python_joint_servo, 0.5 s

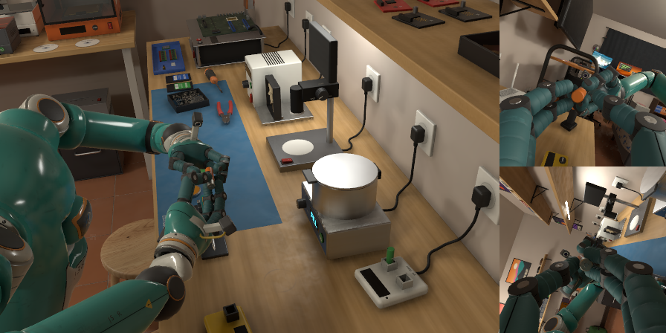R joints 74 113 -60 140 63 30 -171, 420 -135 275, 41 91 8, 35 -8 -93, 3, tips 0 -11 145, 12 9 147, -12 9 147. L joints 68 45 -37 129 -115 15 -66, 419 -94 274, 17 -96 20, -95 -10 31, 21, tips 0 19 146, 12 -19 147, -12 -18 146. Torso joints 393. Camera 389 -846 747, 12 84 -53, 98 -19 -7
right.servo_j([1.283, 1.972, -1.041, 2.444, 1.093, 0.528, -2.988])
right.gripper.move(0.003)
right.move_thumb(0.000, -0.011, 0.145)
right.move_index(0.012, 0.009, 0.147)
right.move_middle(-0.012, 0.009, 0.147)
left.servo_j([1.185, 0.792, -0.650, 2.248, -2.010, 0.255, -1.158])
left.gripper.move(0.021)
left.move_thumb(0.000, 0.019, 0.146)
left.move_index(0.012, -0.019, 0.147)
left.move_middle(-0.012, -0.018, 0.146)
torso.move(0.393)

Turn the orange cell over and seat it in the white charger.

right.servo_j([1.251, 2.024, -0.991, 2.361, 0.877, 0.535, -2.742])
right.gripper.move(0.000)
right.move_thumb(0.000, -0.004, 0.142)
right.move_index(0.012, 0.005, 0.145)
right.move_middle(-0.012, 0.003, 0.145)
left.servo_j([1.193, 0.920, -0.627, 2.291, -1.931, 0.288, -1.132])
